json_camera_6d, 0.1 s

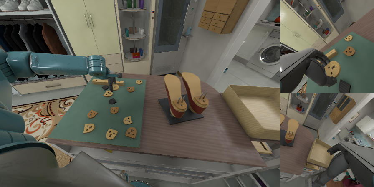R 500 28 128, 0 71 70, 45 -63 64, 96, tips 15 -12 123, 21 106 124, 4 106 125. L -168 -44 619, 0 71 70, 10 70 -71, 49, tips 15 -13 125, 24 -77 125, 7 -77 125. Base. Head 27 45. Camera 513, 0 -71 -70
{"right": {"position": [0.500, 0.028, 0.128], "rotation": [-0.894, -0.315, 0.319, 0.448, -0.627, 0.637], "gripper": 0.096, "thumb": [0.015, -0.012, 0.123], "index": [0.021, 0.106, 0.124], "middle": [0.004, 0.106, 0.125]}, "left": {"position": [-0.168, -0.044, 0.619], "rotation": [0.995, -0.070, 0.074, 0.102, 0.701, -0.706], "gripper": 0.049, "thumb": [0.015, -0.013, 0.125], "index": [0.024, -0.077, 0.125], "middle": [0.007, -0.077, 0.125]}, "base": [0.000, 0.000, 0.000], "head": [0.463, 0.778]}

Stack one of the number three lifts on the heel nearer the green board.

{"right": {"position": [0.501, 0.028, 0.128], "rotation": [-0.894, -0.315, 0.319, 0.448, -0.627, 0.637], "gripper": 0.096, "thumb": [0.015, -0.012, 0.123], "index": [0.021, 0.106, 0.124], "middle": [0.004, 0.106, 0.125]}, "left": {"position": [-0.115, -0.046, 0.592], "rotation": [0.988, 0.108, -0.106, -0.151, 0.697, -0.701], "gripper": 0.034, "thumb": [0.016, -0.024, 0.123], "index": [0.024, -0.071, 0.124], "middle": [0.006, -0.072, 0.124]}, "base": [0.000, 0.000, 0.000], "head": [0.461, 0.777]}
